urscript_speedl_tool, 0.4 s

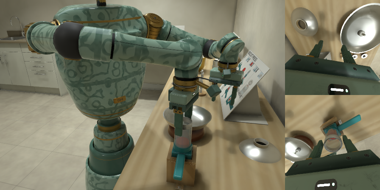R 110 329 530, -1 100 -2, -52 -2 -85, 64. L 305 346 738, 0 100 1, -82 -1 57, 60. Base. Camera 1318, -1 39 92, 100 4 0

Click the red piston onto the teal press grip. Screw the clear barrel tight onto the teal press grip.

speedl(in_tool([0.000, 0.001, 0.001, 0.02, 0.00, -1.90]), a=5) # right
rq_move(107) # right
speedl(in_tool([0.000, 0.000, 0.000, 0.00, 0.00, 0.00]), a=5) # left
rq_move(116) # left
set_base([0.000, 0.000, 0.000])
